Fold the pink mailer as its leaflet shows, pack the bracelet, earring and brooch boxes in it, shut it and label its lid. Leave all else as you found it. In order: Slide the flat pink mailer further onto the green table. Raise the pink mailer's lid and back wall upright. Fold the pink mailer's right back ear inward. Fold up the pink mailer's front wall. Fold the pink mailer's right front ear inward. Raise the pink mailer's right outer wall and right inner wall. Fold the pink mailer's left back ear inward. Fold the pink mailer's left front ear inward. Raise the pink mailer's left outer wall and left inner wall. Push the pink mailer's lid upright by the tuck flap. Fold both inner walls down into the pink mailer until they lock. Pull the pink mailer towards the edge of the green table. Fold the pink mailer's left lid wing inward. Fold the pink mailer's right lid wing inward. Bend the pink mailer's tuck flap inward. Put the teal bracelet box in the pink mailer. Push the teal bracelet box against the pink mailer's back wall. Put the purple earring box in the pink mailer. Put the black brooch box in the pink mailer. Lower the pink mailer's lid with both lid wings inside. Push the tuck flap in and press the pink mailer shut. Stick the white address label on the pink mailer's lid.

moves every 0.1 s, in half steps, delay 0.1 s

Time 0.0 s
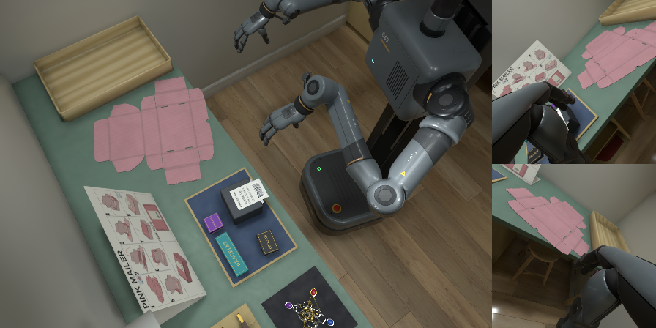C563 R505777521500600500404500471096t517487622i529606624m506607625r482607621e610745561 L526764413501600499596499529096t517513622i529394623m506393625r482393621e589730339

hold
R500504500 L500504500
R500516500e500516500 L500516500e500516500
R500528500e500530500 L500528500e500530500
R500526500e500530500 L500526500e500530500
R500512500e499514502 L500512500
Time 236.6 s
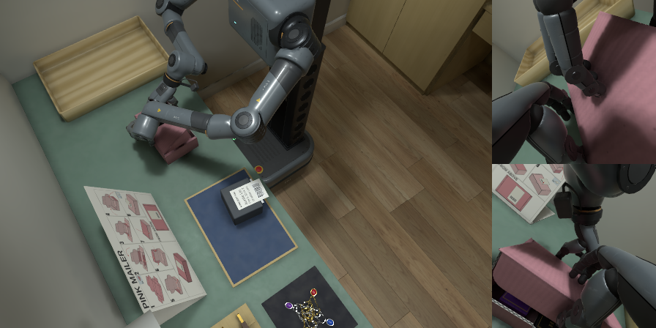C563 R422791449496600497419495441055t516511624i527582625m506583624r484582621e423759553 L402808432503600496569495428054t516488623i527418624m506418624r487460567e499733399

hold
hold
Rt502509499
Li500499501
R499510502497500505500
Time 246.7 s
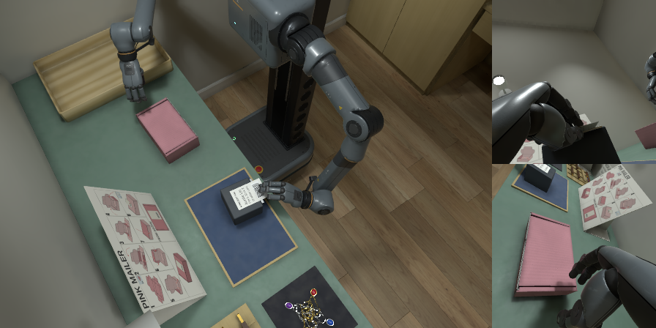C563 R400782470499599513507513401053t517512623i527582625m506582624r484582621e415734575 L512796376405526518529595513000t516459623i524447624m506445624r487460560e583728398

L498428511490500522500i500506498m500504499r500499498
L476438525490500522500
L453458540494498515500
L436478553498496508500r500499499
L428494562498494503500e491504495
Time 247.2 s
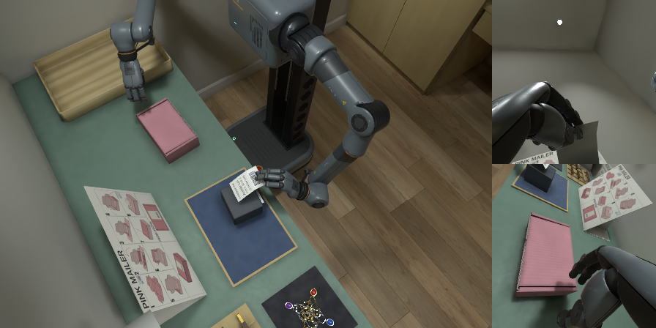C563 R400782470499599513507513401053t517512623i527582625m506582624r484582621e415734575 L505781382402512515514599506000t517459623i524447624m506446625r487459558e584722397

L425500567499494502500
L424500566500496500500
L424500566500496500500
L424500566500494500500
L424500566501494498500
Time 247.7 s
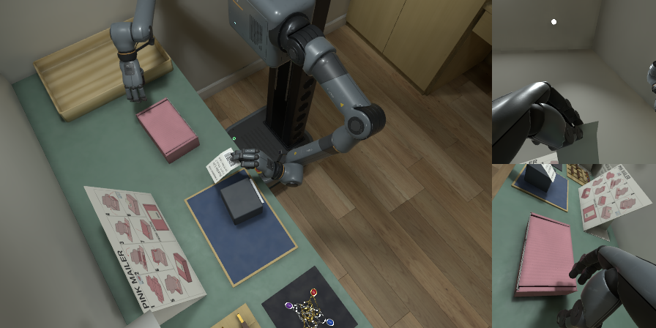C563 R400782470499599513507513401053t517512623i527582625m506582624r484582621e415734575 L484781401401511510512599507000t517459623i524446624m506446625r487458557e582729397

L424500566501494498500
L424500566500494500500e476552505
L424500566500496500500
L422500565499496497500
L424502566499494497500
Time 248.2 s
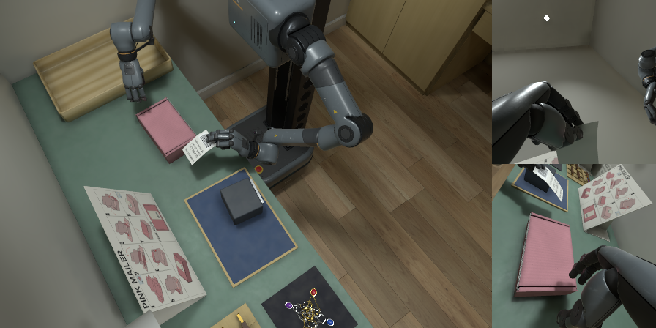C563 R400782470499599513507513401053t517512623i527582625m506582624r484582621e415734575 L463781419401511505511599508000t517459623i524446624m506446625r487458557e576744399

L424500566500494500500
L425500565500494500500e454566524
L425506565502496497500e450562526
L425514565504496493500e448562532
L429524565506498490500
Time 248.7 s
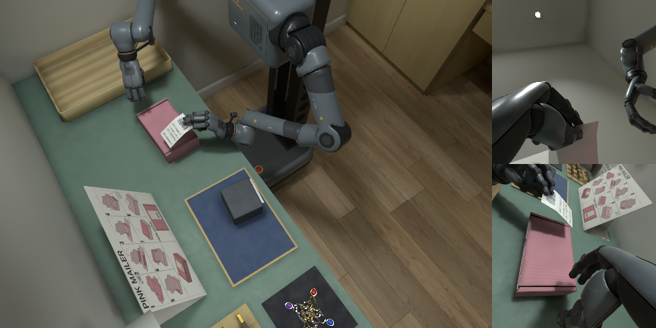C563 R400782470499599513507513401053t517512623i527582625m506582624r484582621e415734575 L441781438401512500512599509000t517459623i524446624m506446625r487458557e563763407

L436532562508500486500
L457544545512500484500
L483552525513500482500
L501548510513500482500
L507534504510500483500
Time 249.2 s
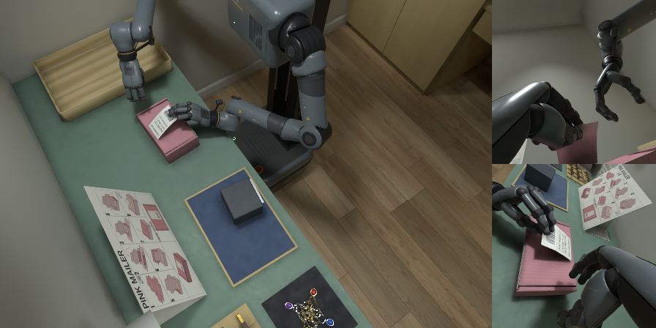C563 R400782470499599513507513401053t517512623i527582625m506582624r484582621e415734575 L430792450403525501525595518000t517459623i524446624m506446625r487458557e557772415

L505518503506500490500
hold
Lt503491497r500499499
hold
R503502495502498501500
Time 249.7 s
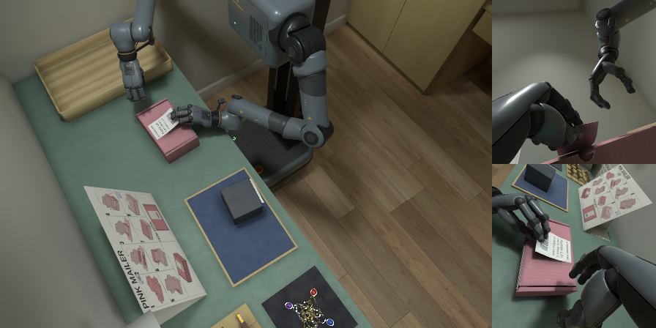C563 R400782470499599513507513401053t517512623i527582625m506582624r484582621e415734575 L430796451405531502530593522000t517459623i524446625m506446625r486457556e558772416

R517510471502486501500 L503504502504498493500e503498499
R532520445503474499500 L504508505509496489500
R540526433504468500500 L502506501507496492500
R541528431503468502500 L500502500
R538538439502476501500 L500498500
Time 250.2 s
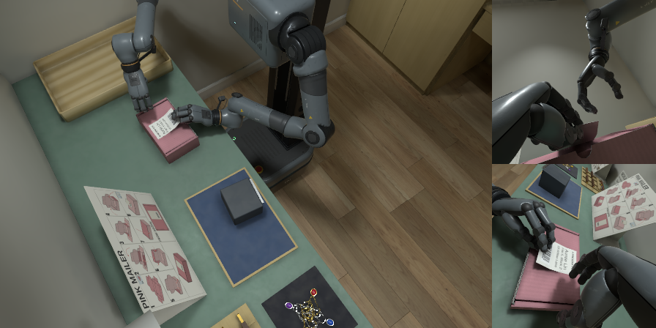C563 R407786458496599516526516405053t517512623i527582625m506582624r484582621e412739559 L431797451407536501535590527000t517459623i524446625m506446625r486457556e559772417

R535544449502484501500
R525542466
R514534480
R507528492
R503522499
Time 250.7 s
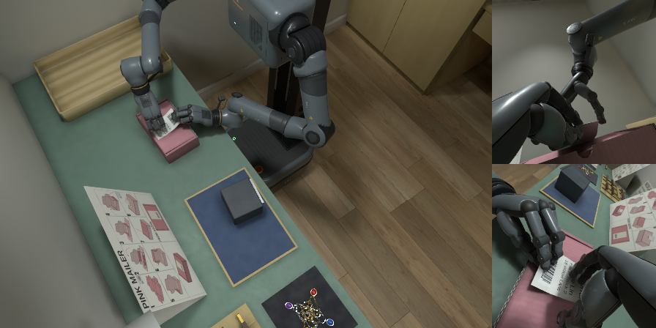C563 R414797448494598517536518408053t517512623i527581625m506582624r484582621e413745550 L431797451407536501535590527000t517459623i524446625m506446625r486457556e559772417

R499516502
R498514503i500503500
Ri500504501
Ri500505501
Ri501506501 Lt501492497i500505498m500501499
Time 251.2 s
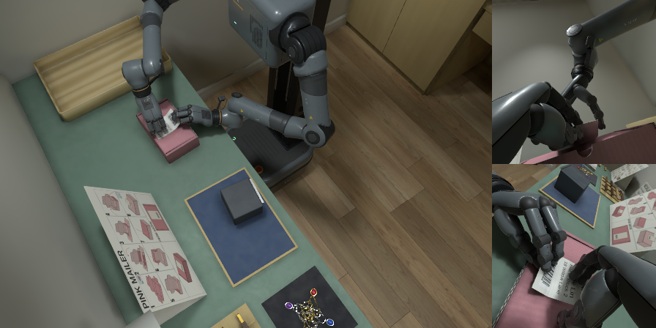C563 R414798447494599515536516408052t517512623i526578624m506582624r484582621e413745550 L431797451407536501535590527000t517460624i524446625m506447624r486457556e559772417

R497514505i501507501 L500494500t500497499i500502499
R497518505 L498492499t500501500i500499500m500499500
Ri501508501 L498490499i500498500m500498500
Ri501509501 L499488497t501500499i500497500m500497500
Rm500500501 L498490496t502499499i500497500m500497500
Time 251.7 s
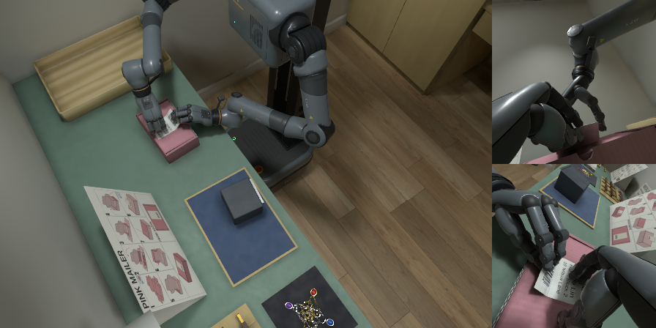C563 R414798447494599514536515408052t517512623i526579625m506582624r484582621e413745550 L431796451407536501535590526003t516465624i524445624m506446624r486457556e559772417

Ri501510501 L498490496t502501499i501494500m500494501r500501502
Ri501511500 Lt502507499i501490500m500489501r500501505
L502496501t502509498i501489500m500488500r500501505
Ri501512500 Lt502508498m500492500r500501505
L502500501m500496500r500501505
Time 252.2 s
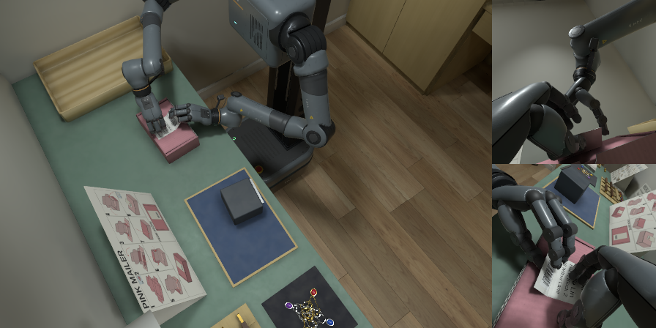C563 R414798447494599514536515408053t517512623i527580625m506582624r484582621e413745550 L430795451407536501535590526027t516477624i525433624m506433624r487458561e559772416

Ri501512500 Lr500501505
L503500499t502498499
Ri501513500 L504500500t502497499
Lt502496500
L503500502t502495500
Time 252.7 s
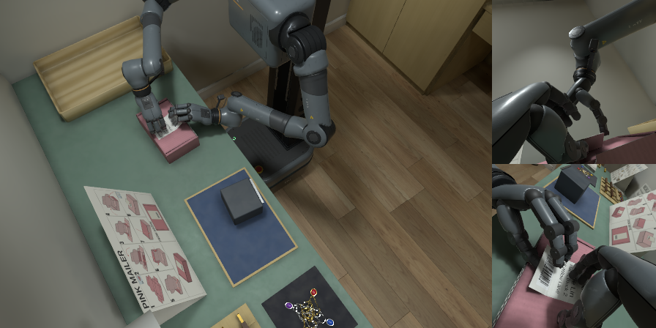C563 R414798447494599514536515408053t517512623i527581625m506582624r484582621e413745550 L431795451406535501534590526033t517480623i526431624m506431624r487459566e559772416

Ri501512499m500500501 L503500502t502494500
Ri501513499 L503500502t502494500
L503500502t501494500
L503500502
Ri501509500 L503500502t501495500
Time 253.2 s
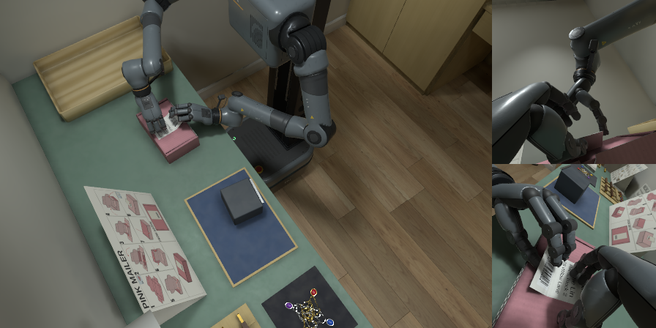C563 R414798447494599514536515408055t517512623i527584624m506582625r484582621e413745550 L431795451407535501534590526029t517476623i526431624m506431624r487459566e560772417

Ri501508500m500501501
hold
Ri501507500 L502500501
hold
Ri501506501 Lt502498499
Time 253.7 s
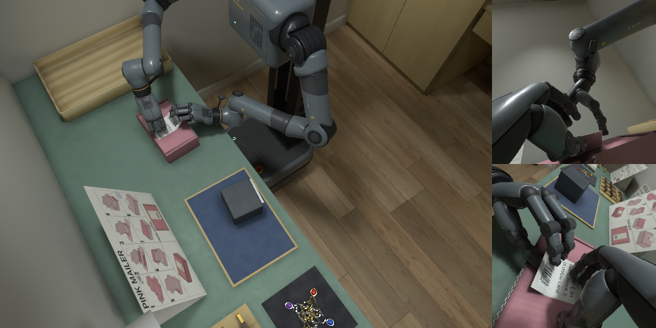C563 R414798447494599514536515408055t517512623i527584624m506582625r484582621e413745550 L432795451407536501534590526027t517474624i526431624m506431624r487459566e560771417

Lt500501500
Ri500505500 Lt499503500
hold
Rm500502500 L497502498
Ri500504500 L495502497
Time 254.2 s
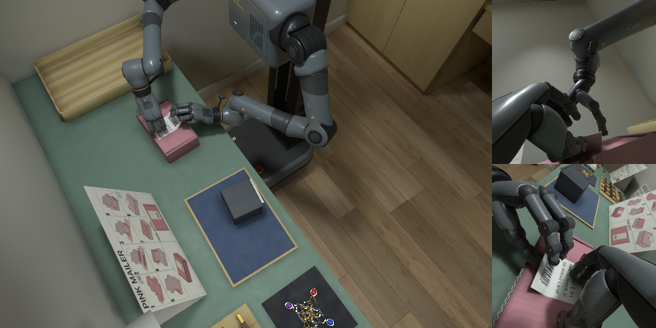C563 R414798447494599514536515408054t517512623i527584625m506581625r484582621e413745550 L432794451407536501535590526027t517475623i526431624m506431624r487459566e560771417

hold
Ri500503500
hold
Ri500502500
Rm500503501 L498502499
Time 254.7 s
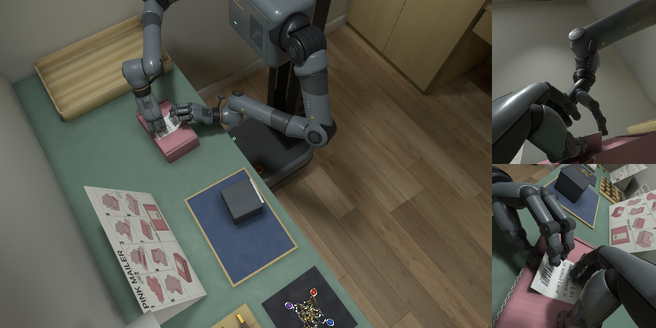C563 R414798447494599514536515408054t517512623i527584624m506581624r484582621e413745550 L432794451407536501535590526028t517475623i526431624m506431624r487459566e560771417

L500502500
Ri500501501 L502502501
L504502500
Ri500500501 L505502503
L507500504
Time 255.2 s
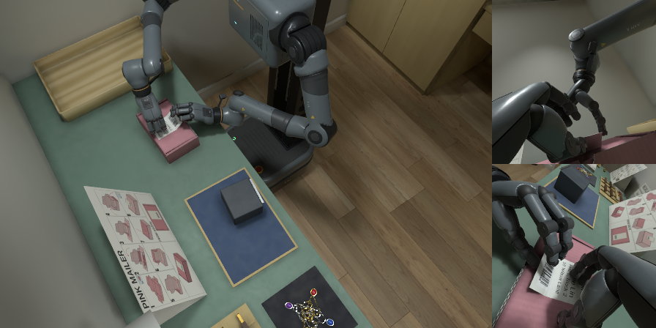C563 R414798447494599514536515408054t517512623i527584625m506582625r484582621e413745550 L433795452407536501535590526028t517475623i526431624m506431624r487459566e561771417

L516498509
L530498513
R500508507i500499500m500503501 L540494507
R505490512 L549492496500502500500
R516486516504500500500 L554486476501508498500e540452463
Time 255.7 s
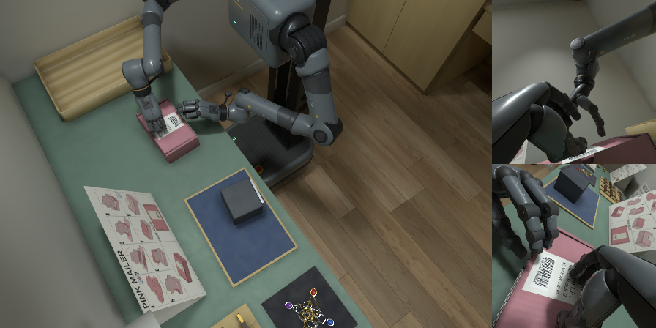C563 R414798447494599515536516408055t517512623i527583625m506583625r484582621e413745551 L441793454407536501535590526028t517475623i526431624m506431624r487459566e569768416

R526496520m500500499 L557482450502512497500e542426444
R524512519m500498499 L560480433503514495500e543408439
R514522508 L561480427503516495500e540400444
R503522502 L560478426502516497500e533396452
L560480426504514498500e525394461
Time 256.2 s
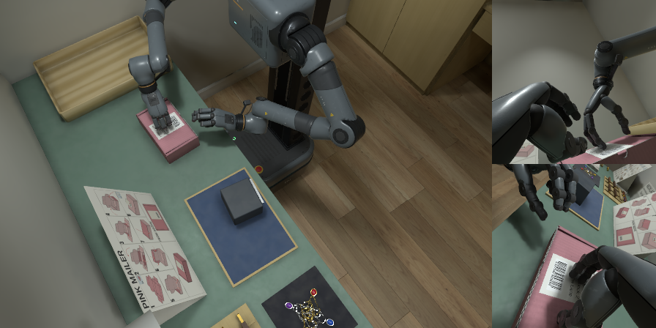C563 R419798451494599515536516408053t517512623i527581625m506581624r484582621e414746554 L457788439409540514542588524028t517475623i526431624m506431624r487459566e580742401

Ri500502500 L545486443502512497500
L518494473501506498500
Ri500503500
Rm500502501
R500506504
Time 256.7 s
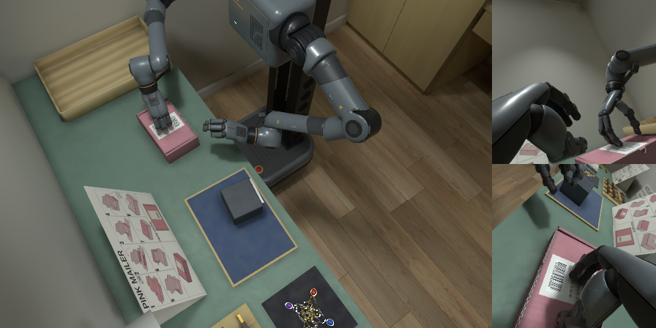C563 R419798451494599514536515408052t517512623i527580624m506581624r484582621e414746554 L465786429411541520545587522028t517475623i526431624m506431624r487459566e582732398

R503488506i500503500m500503501
R513478513i500503500
R527482521i500500501m500501500
R533498526i500499500m500499499
R529512522i500498500m500499500
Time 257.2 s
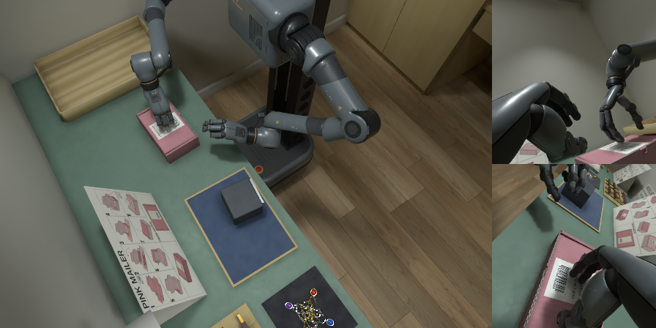C563 R423795454494599516536517408055t517512623i527583625m506584625r484582621e414745558 L465786429411541520545587522028t517475623i526431624m506431624r487459566e582732398

R518522513m500499500 L500500500
R509526505
R503520502
R501516503
Ri500502500
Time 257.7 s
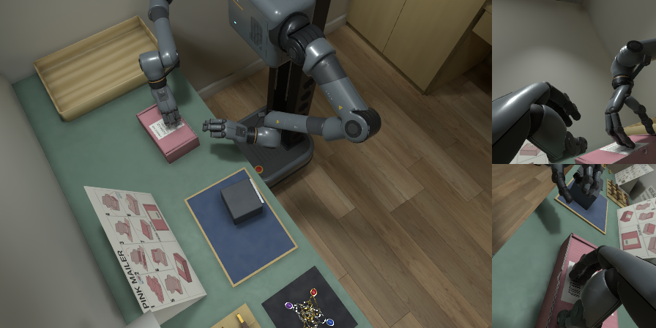C563 R426799456494599515535516408052t517512623i527580624m506581624r484582621e416747560 L465786429411541520545587522028t517475623i526431624m506431624r487459566e582732398

Rm500502501
Rm500503501
Ri500503500
Ri500504501m500504502
hold
R500514504i500505501m500505502
Rm500505501
R500510504t500498500i501506500m500507501r500502500 Lt500503500i500497500m500497500
